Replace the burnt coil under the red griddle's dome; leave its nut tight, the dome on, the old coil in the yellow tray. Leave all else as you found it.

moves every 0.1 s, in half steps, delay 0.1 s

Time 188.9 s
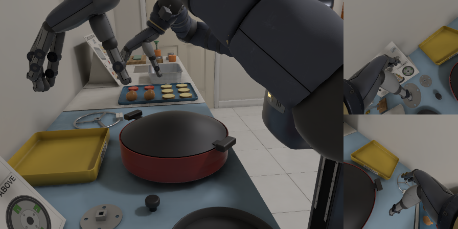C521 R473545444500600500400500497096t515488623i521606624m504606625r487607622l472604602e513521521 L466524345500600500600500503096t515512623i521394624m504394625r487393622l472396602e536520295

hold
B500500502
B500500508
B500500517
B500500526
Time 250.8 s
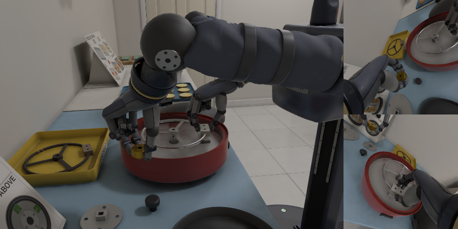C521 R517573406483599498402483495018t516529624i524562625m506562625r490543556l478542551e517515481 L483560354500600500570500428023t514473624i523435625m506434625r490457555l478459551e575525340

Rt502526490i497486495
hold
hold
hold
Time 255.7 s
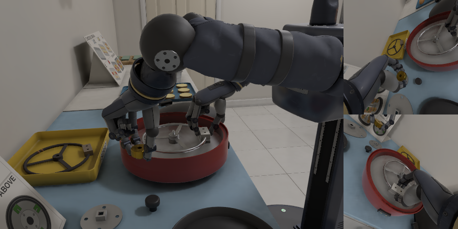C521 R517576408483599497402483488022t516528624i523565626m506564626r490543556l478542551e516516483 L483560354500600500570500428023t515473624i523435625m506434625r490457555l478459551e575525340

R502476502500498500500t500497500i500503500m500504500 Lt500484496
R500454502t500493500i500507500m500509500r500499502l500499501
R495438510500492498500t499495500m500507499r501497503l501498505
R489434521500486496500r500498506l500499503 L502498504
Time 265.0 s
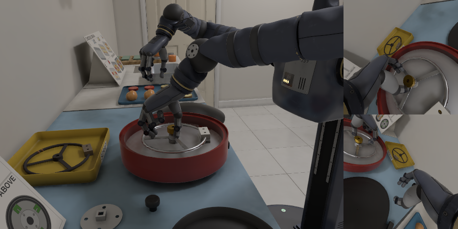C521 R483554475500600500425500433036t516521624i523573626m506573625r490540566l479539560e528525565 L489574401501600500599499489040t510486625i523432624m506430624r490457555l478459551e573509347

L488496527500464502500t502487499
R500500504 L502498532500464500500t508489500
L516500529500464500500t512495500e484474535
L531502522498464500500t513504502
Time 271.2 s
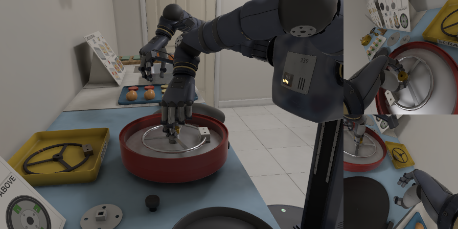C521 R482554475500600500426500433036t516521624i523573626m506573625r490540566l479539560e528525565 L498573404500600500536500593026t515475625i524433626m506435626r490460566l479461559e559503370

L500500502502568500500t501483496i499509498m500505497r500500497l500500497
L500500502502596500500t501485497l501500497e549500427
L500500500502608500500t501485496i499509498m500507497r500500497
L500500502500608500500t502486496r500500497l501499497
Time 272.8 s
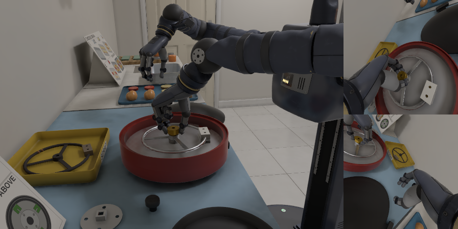C521 R482554475500600500425500433036t516521624i523573626m506573625r490540566l479539560e528525565 L497573405500600500584500446021t522472624i523435625m505437625r490458556l478458551e578517339

L502500500500526500500t486481493r500499500e492532495
L502500500500558500500
L500500498500582500500e474574502
L500500498500596500500
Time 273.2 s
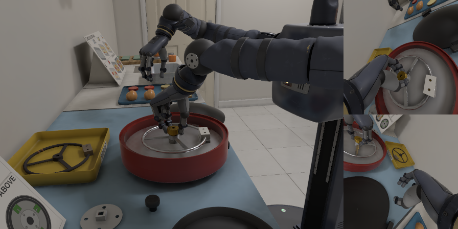C521 R483554475500600500426500433036t516521624i523573626m506573625r490540566l479539560e528525565 L498573405500600500560500420021t523472624i523436625m504436625r490457556l478458551e575526339

L500500498500580500500i499510497m502509497
L504500504500544498500
L504500502500514500500
L500500500
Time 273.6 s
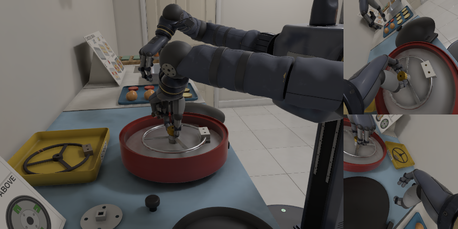C521 R483554475500600500426500433036t516521624i523573626m506573625r490540566l479539560e528525565 L498573405500600500528500404022t516473624i524436625m506435626r490457556l478458551e570532342

hold
hold
hold
L500500500498536500500t491480493i499509497
L500500500498574500500
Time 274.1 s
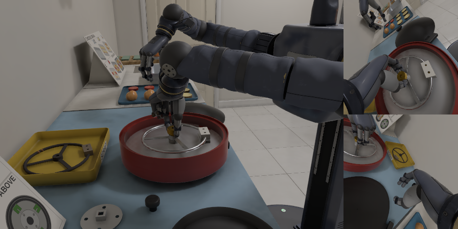C521 R483554475500600500426500433036t516521624i523573626m506573625r490540566l479539560e528525565 L498573404500600500526500403023t517473624i524435625m506435626r490457556l478458551e568533344

L498500500500594500500
L502500500500598498500t497482494i499511497e437502576
L506500500500566498500t500482495i498513497
Lt506487497i498514496m500505497
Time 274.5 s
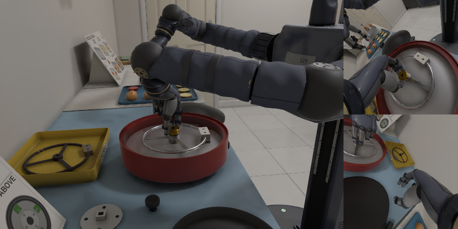C521 R482555476500600500425500433036t516521624i523573626m506573625r490540566l479539560e528524565 L496573405499600500462500407016t505468622i525434625m506440624r490457556l478458551e556534357

Lt512484496m500506497
Li498513497
L511498491
Lt512485496
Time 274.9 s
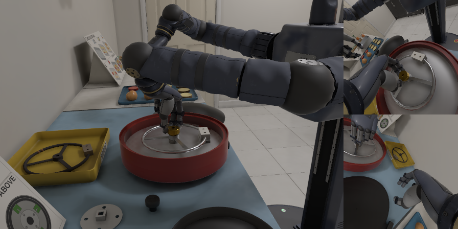C521 R482555476500600500425500433036t516521624i523573626m506573625r490540566l479539560e528525565 L496573406500600501458500409010t504464621i524435626m506443623r490457556l478458551e556534358

Li498514496m500506498
Rt499495500i500505499m500504500 L511498491
Rt499487500i500513499m500513500 L511498491498504500500t512495499i499505498m500497500r500501502l500501501
Rt500485501i500515500m500515501 L511500491498506500500t510514503i500488500m500481502r500501504l501502505
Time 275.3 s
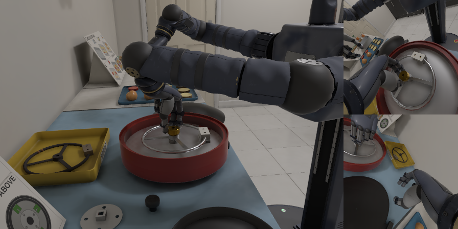C521 R482555476500600500425500433046t515517624i523578625m506578625r490540566l479539560e528525565 L496573406499600501457500410011t504465622i525436626m506443624r490457556l478458551e555534359

Rm500511500 Lt509528503i500478500m500472502r500503507l500501505
Lt510530502i500476499m500473501r500502507l501502507
Rt500498500 Lt507520500i499486500m500485500r500501505
L498496500500496500500t503507500i499495500r500500502
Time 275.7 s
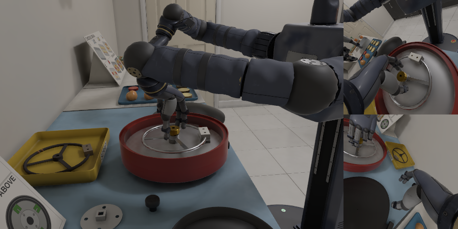C521 R483554475500600500426500433068t515506625i523588626m506589625r490540566l479539560e528525565 L498573404500600500456500410067t514494624i524412625m506413626r490460564l479461558e556534358

R498502504 L498482504500476498500t501501500r500500502
L502466504500454500500t499499500
L508460505500440500500r500500501e539476452
L515462511500434500500e550472447
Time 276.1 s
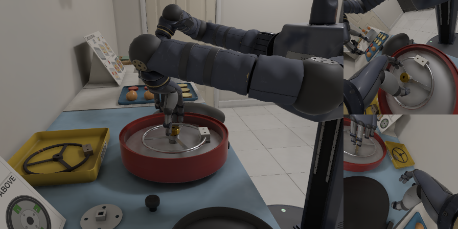C521 R482554475500600500426500433068t515505625i523588626m506589625r490540566l479539560e528525565 L498567405500600500483500401069t515495624i524411626m506412626r490460566l479461559e561532352

R500498498 L528474530500430500500e556476445
L541486547500426500500e560474448
L552492558500424500500e555462459
R502500504 L556496564500426502500e546448475
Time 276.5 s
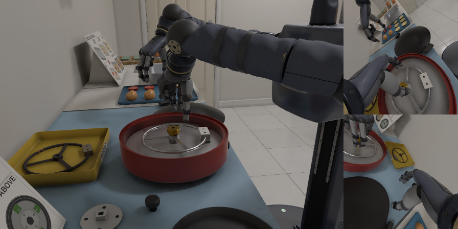C521 R482554475500600500426500433068t515505625i523588626m506589625r490540566l479539560e528525565 L506563414501600499537499407069t515495624i524411626m506412626r490460566l479461559e572525342

R505506520500502500500 L554498564502432502500e534432494
R508510537 L552500560502436500500e521426509
R510514555500504500500 L550500557502436498500e508428525
R514518569500506500500 L548500557502438500500
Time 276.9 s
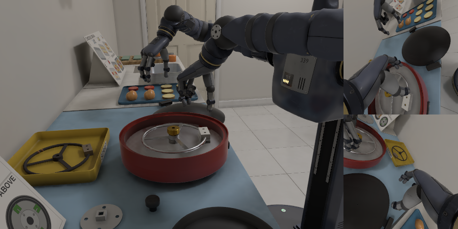C521 R484556482500600500424500435068t515505625i523588626m506589625r490540566l479539560e533527571 L517563427500600499577500436069t515495624i524411626m506412626r490460566l479461559e577509343

R515522579500508500500 L547500555500436500500
R517522583500508500500 L545504553500432500500
R517526583500508500500 L541512551502430500500
R513538571500508500500 L532524538502430500500e458450593
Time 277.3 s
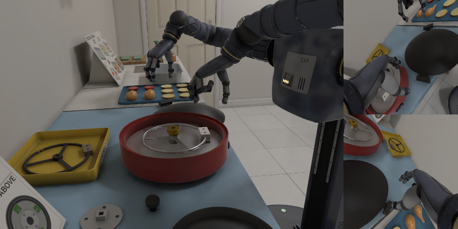C521 R487561500499600499421499439068t515505625i523588626m506589625r490540566l479539560e547533582 L527564439500600500598500480069t515495624i524411626m506412626r490460566l479461559e572496357

R509548553502510498500 L520536525500430500500e456464597
R506558532502510498500 L511548515500428500500e452484597
R503564518500508500500 L506556506500428498500e452500591
R501558508500506500500 L502552502500438500500
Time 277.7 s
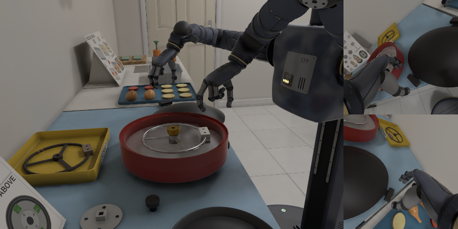C521 R489573508500600500417500445068t515505625i523588626m506589625r490540566l479539560e555537587 L530574442500600500595500532069t515495624i524411626m506412626r490460566l479461559e562492378

R502548502500506500500 L500542500500452500500
R500526498 L500522498500472500500
R500508498 L500508498
L500502496
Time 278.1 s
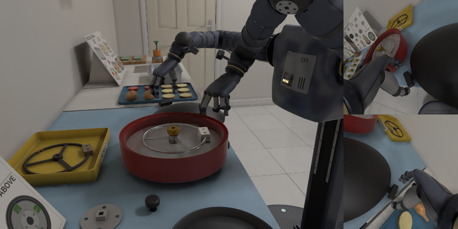C521 R489580509500600500415500447068t515505625i523588626m506589625r490540566l479539560e556538587 L530580443499600500585501553068t515495624i524411626m507413626r490460566l479461559e557494386

Lm499498499
hold
hold
R498512498t500502500i500499500m500498500 L502514498t500497500i500499500m499501500
R496528496500498500500t500511500i500495500m500494500r500500498l500500498 L504528498502498498500t500490500i500503500m500504500r500500499l500499499
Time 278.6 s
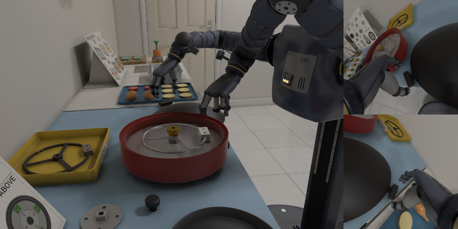C521 R489581509500600500415500447068t515505625i523588626m506588625r490540566l479539560e556538587 L531581443499600499585501553067t515495624i524411626m507414625r490460566l479461559e557494386

R496534496500496500500t500503500i500499500m500498500r500500499l500500499 L502536500502496498500t501482499i499507500m500508499r500500497l500500498
R498532498t501514499i500493500m500493499r500500498l500500498 L502536500t501478498i499511500m499509499l501500497
R498530498t500496500i500501500m500502500r500500501l501500501 L502530500t500507500i500499500m500495501r500500501l500500501
R500526500t500495500 L502528498t500513500m500492501l500500502
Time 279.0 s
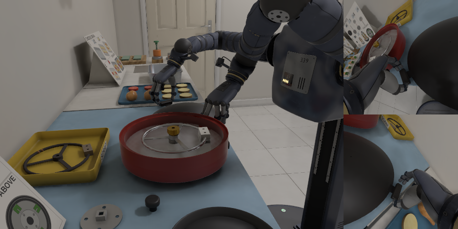C521 R489588508500600500416500445054t515514625i523583626m506583625r490540564l478539558e556539587 L531586444500600500584500555048t515482624i523418626m506419624r490460564l479461557e554498388

R498516498t499492500 L500530496t500515501i501495499m500492501
Rt500496500 Lt500506500m500497500
Rt500499500 Lt500500501i500500499m500501500
Lt500498500i500501500m500501500
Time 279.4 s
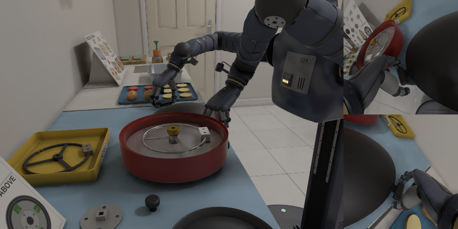C521 R488590508500600500416500446065t515507625i523586626m506586625r490540566l479539560e556539587 L531590443500600500584500555067t515495624i524413625m506413625r490460566l479461559e553500389

Lt500498500
hold
hold
hold
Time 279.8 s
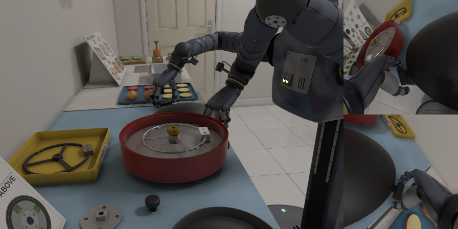C521 R488590508500600500416500446064t515507625i523586626m506586625r490540566l479539560e556539587 L531590443500600500584500554064t515493624i524414625m506414625r490460566l479461559e553500388

R500502500t500504500i500496500m500495500 L500502500t500495500i500506500m500505500e502494506
R500504500 L500504500e501496508
Ri500496500m500495500 Li500505500m500505500e500500504
Rt500503500i500495500m500495500 Lt500496500i500500501m500505500
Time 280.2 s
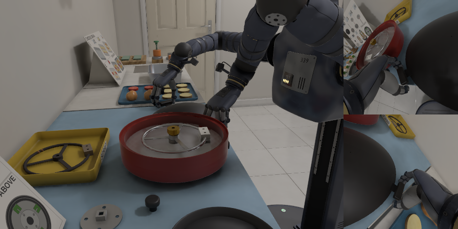C521 R488590508500600500416500446056t515511625i523582626m506582625r490540566l479539560e556539587 L531590443500600500584500555055t515488624i524419625m506418626r490460566l479461559e553499389

Rt500503500m500495500 Lt500496500i500500501m500501500
Rt500504500i500495500m501500500 Lt500501500
Ri500498500m500498500 Lt501491499i499506499m500505499r500500499l500500499
Rt501515498i500493499m500493498r500500498l500500498 Lt501480497i499511498m500512497r500500497l500500498
Rt502525495i499488498m499487497r500500497 Lt502471494i499515497m500515496l501500497
R500498500t502528494i499486498m500486496l500500497 L500498500i499514498r500500497
R500490500t502530493i499484497m500484496r500500497 L500488500t502471494i499515498m499516497r500500497l501499497
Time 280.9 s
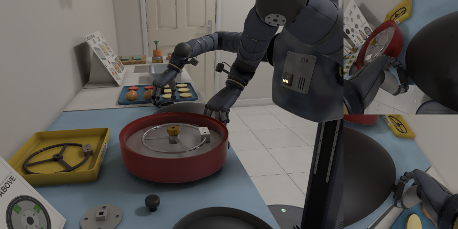C521 R488590508500600500416500446051t515514624i524579625m506579625r490540564l479539558e556539587 L531591443500600500584500554050t515486624i524420625m507420625r490460563l479461557e553499389

R500478500r500500497l501501498 L500478500r500500497
R502466500m499484496l501501498 L502468500m499515496r500500497l500500498
R502460498r500500497l501501498 L502462500t502470493r500500497l500500498
R502458498 L502460500
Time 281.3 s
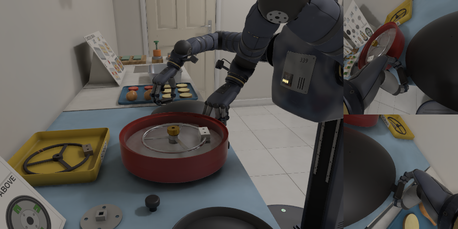C521 R488586508500600500416500446050t515514624i524579625m506579625r490540561l479540555e556538587 L531586443501600500584499554050t515486624i524421625m506421625r490460560l479460554e555496387

R500464500r500501497l500500498 L500464500
R500478500 L500478500r500499498l500499498
Rl500500498
hold
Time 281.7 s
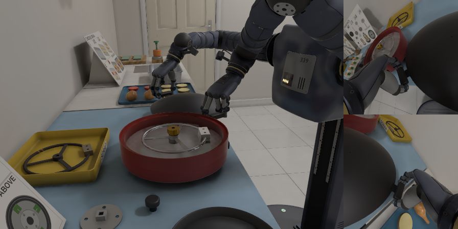C521 R488580508500600500416500446050t515514624i524579625m506579625r490541558l479540553e556538587 L531580443500600500584499554050t515486624i524421625m506421625r490460557l479460552e557494386

Rr499501499l500501499 Lr499498499l500499499
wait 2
Rr500501499l500501499
R502494500 L502494498
R502474498 L502474498
R500452496 L500452498
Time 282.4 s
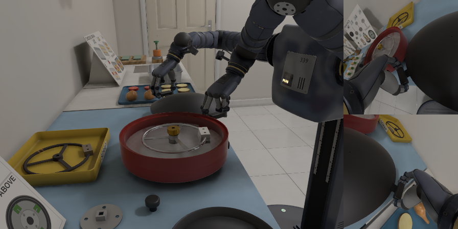C521 R488579508500600500416500446050t515514624i524579625m506579625r490542556l478542551e555538587 L531579443500600500584499554050t515486624i524421625m506421625r490458556l478458551e558493385

R499436490 L501436492
R497430478500498500500 L501432482500498500500e536468474
R491440459500494500500e458478475 L500442466500494500500
R484456441502494500500e442470464 L497456450500494500500
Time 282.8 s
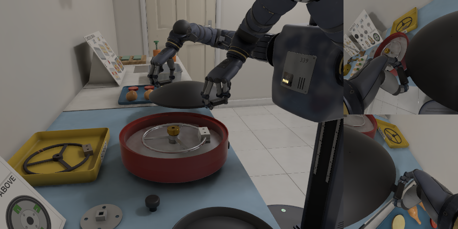C521 R487566504500600499417499444050t515514624i524579625m506579625r490542556l478542551e549535584 L531566439500600500583500556050t515486624i524421625m506421625r490458556l478458551e565487379

R479474420502492500500e431472453 L496476434500492500500
R476488404500490500500e426476443 L497490420500490500500
R475496398500490500500e426474435 L497496416500490500500
R475498398500490500500 L497496416500490500500
